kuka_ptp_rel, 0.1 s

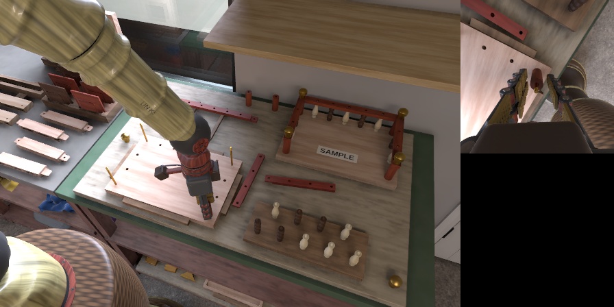R joints 46 2 42 111 0 24 29, 315 -296 896, 0 -1 -100, -97 -25 0, 38. Torso joints 248. Camera -93 -439 1623, 62 11 -77, 11 -99 -5

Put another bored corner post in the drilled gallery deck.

PTP_REL {A1 -0.04, A2 -0.49, A3 -0.40, A4 0.23, A5 0.00, A6 0.65, A7 0.04}
